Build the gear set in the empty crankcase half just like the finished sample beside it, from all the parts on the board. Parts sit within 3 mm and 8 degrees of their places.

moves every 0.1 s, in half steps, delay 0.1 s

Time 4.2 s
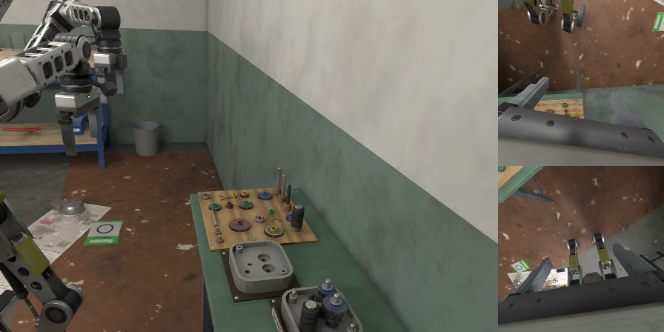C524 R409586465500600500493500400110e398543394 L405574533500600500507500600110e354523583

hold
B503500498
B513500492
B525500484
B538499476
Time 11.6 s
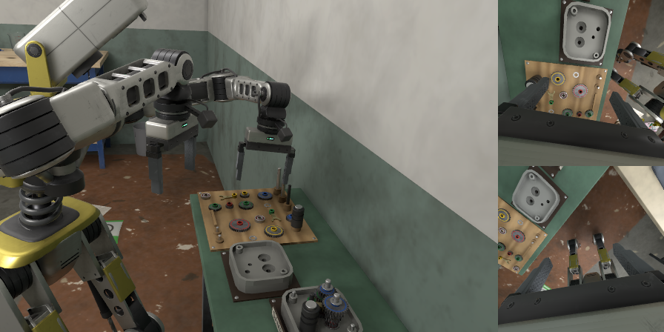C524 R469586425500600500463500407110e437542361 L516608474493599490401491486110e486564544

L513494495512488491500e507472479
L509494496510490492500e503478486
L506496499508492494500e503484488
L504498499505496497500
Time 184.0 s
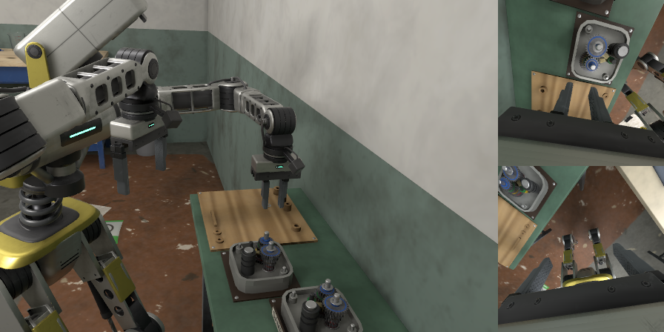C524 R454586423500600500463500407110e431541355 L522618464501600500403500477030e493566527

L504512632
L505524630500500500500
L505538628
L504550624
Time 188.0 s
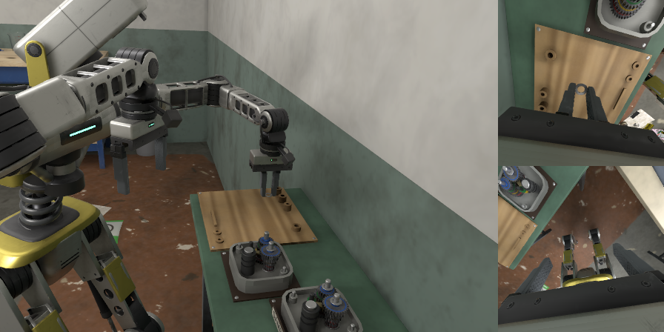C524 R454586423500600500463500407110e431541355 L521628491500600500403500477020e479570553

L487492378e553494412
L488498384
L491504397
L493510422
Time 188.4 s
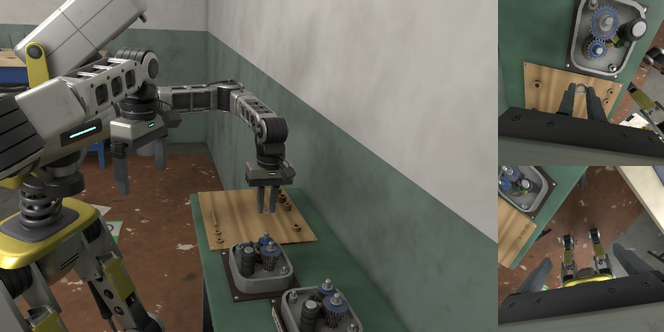C524 R454586423500600500463500407110e431541355 L519627466500600500403500477020e490569535

L496512448
L498508473
hold
hold
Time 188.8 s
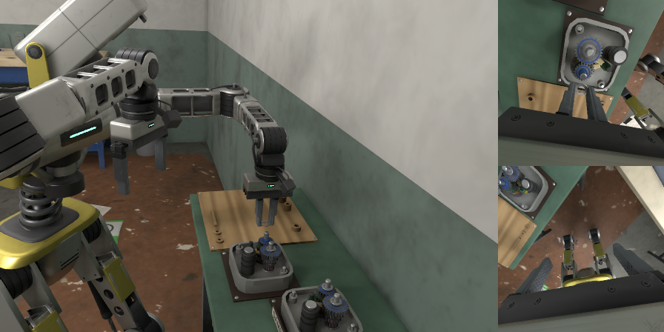C524 R454586423500600500463500407110e431541355 L518629456500600500403500477020e494570525

L500500502
L500502498
L504504484
L506506473
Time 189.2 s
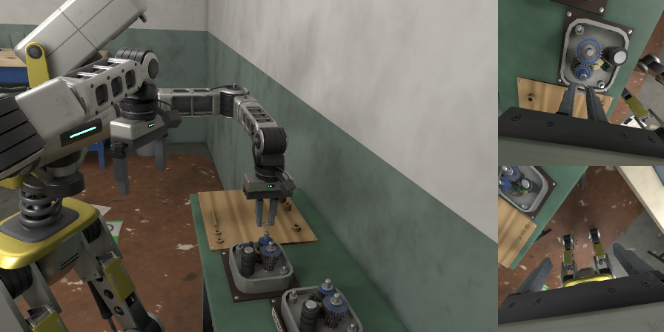C524 R454586423500600500463500407110e431541355 L518629456500600500403500477020e494571525

L505508477
L503510488
L501512496
L500512498
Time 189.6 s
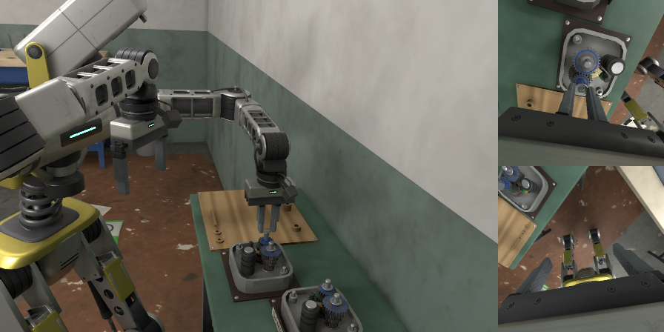C524 R454586422500600500463500407110e431541355 L519630452500600500403500477020e495571520

L500508500
hold
hold
hold
L500510500
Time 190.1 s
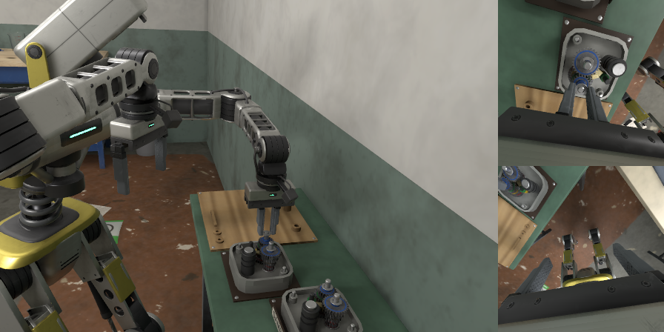C524 R454586423500600500463500407110e431541355 L519632452500600500403500477020e495572520

L500518500
L500518498
L500512498
hold
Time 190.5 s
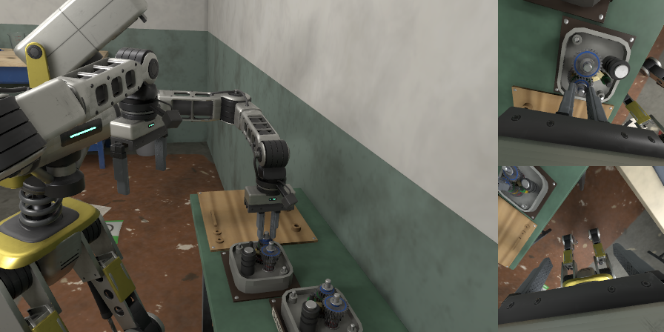C524 R454586423500600500463500407110e431541355 L519635452500600500403500477020e495573520

hold
hold
L500500500500500500510
hold
hold
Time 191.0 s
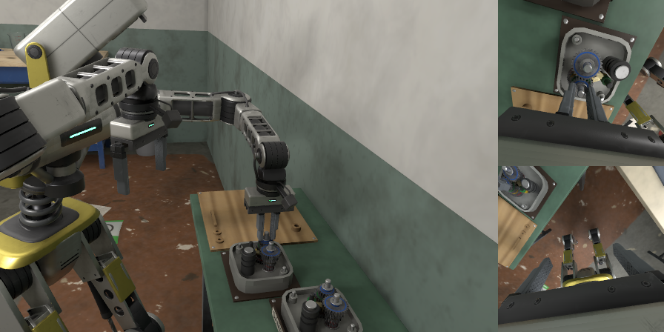C524 R454586423500600500463500407110e431541355 L519636452500600500403500477025e495574520

hold
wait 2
L500484500
L498466501
L493446513
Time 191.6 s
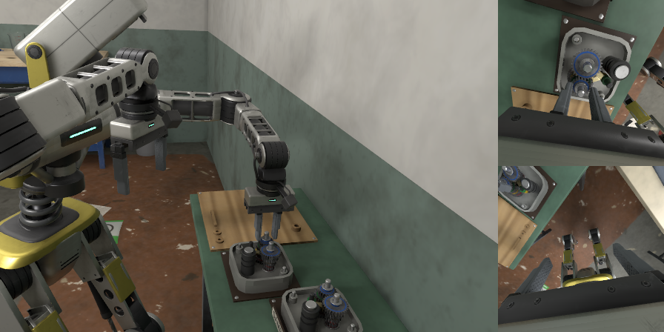C524 R454586423500600500463500407110e431541355 L519635452500600500403500477030e495573520

L486434525
L482424533
L482424533500500500520
L483438527
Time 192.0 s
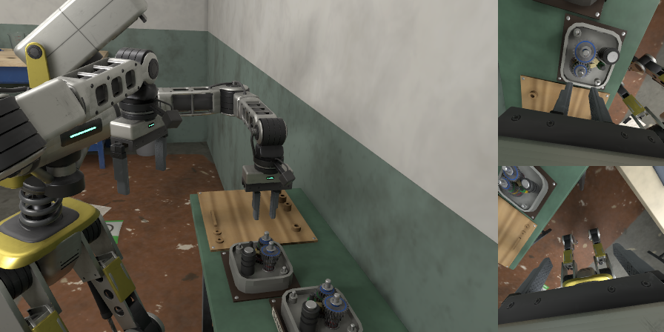C524 R454586423500600500463500407110e431541355 L517621456501600500403500477030e494568525

L487456520
L493476511
hold
hold
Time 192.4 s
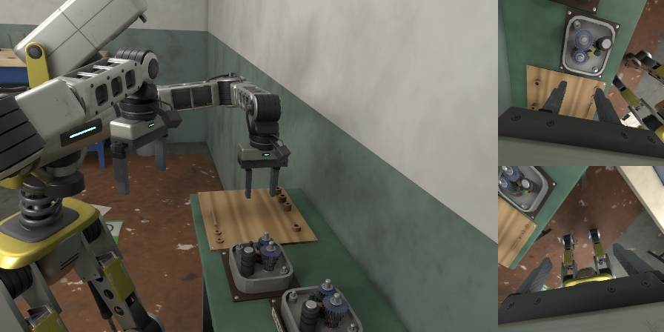C524 R454586423500600500463500407110e431541355 L514611461501600499403500477050e492564529

hold
hold
hold
hold
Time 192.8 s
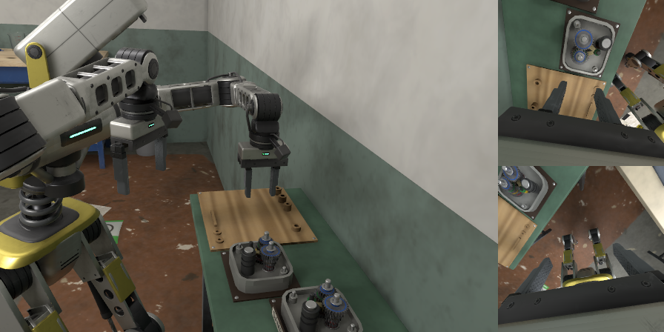C524 R454586423500600500463500407110e431541355 L514611461500600500403500477050e492564529

hold
hold
hold
hold
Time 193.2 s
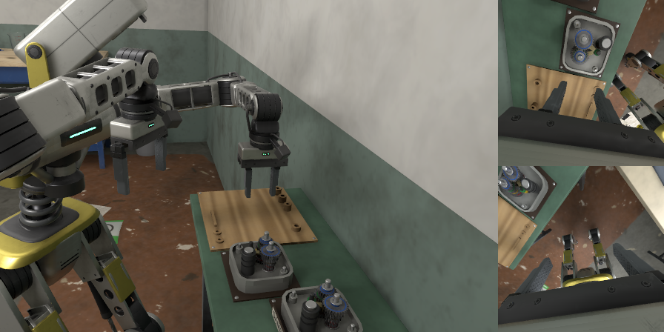C524 R454586423500600500463500407110e431541355 L514611461500600500403500477050e492564529

done
